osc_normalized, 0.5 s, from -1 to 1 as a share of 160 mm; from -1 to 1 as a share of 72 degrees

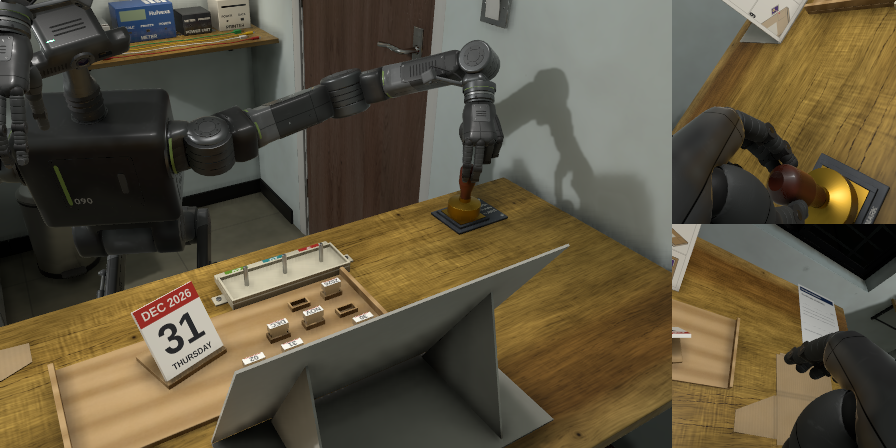R 436 20 1144, 0 0 -100, 100 0 0, 96, tips 15 -12 123, 21 106 124, 4 106 125, -13 107 122, -28 104 102. L 199 746 931, 1 0 -100, -99 17 0, 26, tips 16 -27 124, 24 -68 125, 7 -68 125, -10 -43 56, -22 -42 51. Base. Camera 1247 350 1475, -85 10 -52, 12 99 0

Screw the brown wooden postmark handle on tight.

[0.000, 0.000, 0.000, 0.000, 0.000, 0.000, -1.00, 0.000, 0.000, 0.000, 0.000, 0.000, 0.000, 0.000, 0.000, 0.000, 0.000, 0.000, 0.000, 0.000, 0.000, 0.000, -0.002, 0.002, 0.005, 0.001, -0.002, 0.121, 0.38, 0.008, 0.126, 0.034, 0.009, -0.068, 0.014, 0.004, -0.071, 0.022, 0.000, 0.000, 0.000, 0.000, 0.000, 0.000, 0.000, 0.000, 0.000]
